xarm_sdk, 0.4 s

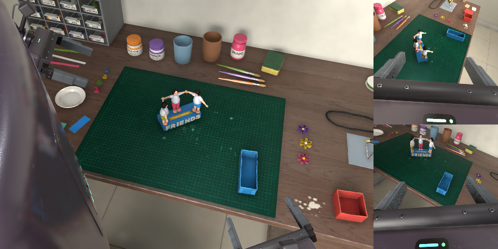R 402 -74 227, 34 87 -36, 93 -25 27, 110. L 238 412 297, 79 -39 -48, -41 -91 7, 110. Camera 140 -203 813, 33 52 -78, 86 -51 3
right.set_servo_cartesian([401.7, -74.0, 227.2, 143.2, -63.2, 108.6])
right.set_gripper_position(850)
left.set_servo_cartesian([237.7, 412.3, 296.9, 171.1, -61.0, -16.4])
left.set_gripper_position(850)

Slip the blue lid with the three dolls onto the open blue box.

right.set_servo_cartesian([402.2, -74.1, 187.5, 143.0, -63.3, 108.9])
left.set_servo_cartesian([237.1, 412.9, 257.2, 171.3, -61.0, -16.5])
